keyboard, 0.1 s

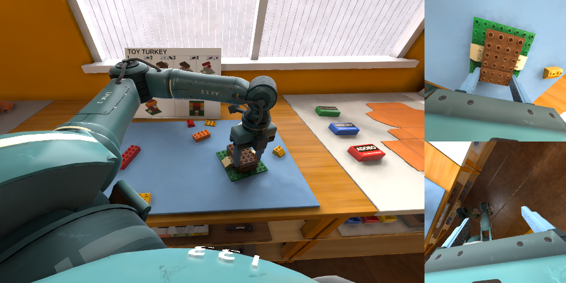R 454 117 -20, 0 100 0, 79 0 -61, 110. L 107 360 331, 0 100 1, 94 0 34, 62. Base. Head 38 41. Camera 417, 0 66 75, 100 0 0

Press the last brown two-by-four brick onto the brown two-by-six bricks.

L> f7 x10
